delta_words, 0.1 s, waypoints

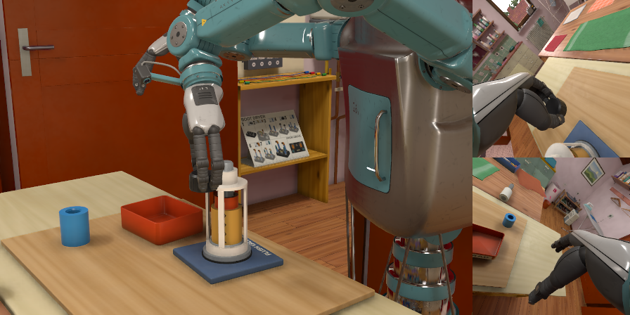R -149 186 1309, 0 100 0, -98 0 -22, 96, tips 15 -12 123, 21 106 124, 4 106 125. L -52 259 883, 1 100 0, -27 0 96, 34, tips 16 -22 124, 21 -71 125, 4 -70 125. Base. Camera 447, 0 25 97, 100 1 0

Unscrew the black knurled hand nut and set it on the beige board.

R right 0 L left 12 down 40 near 32 cw 2 close 15t501475493i499518495m500508497 B500500500
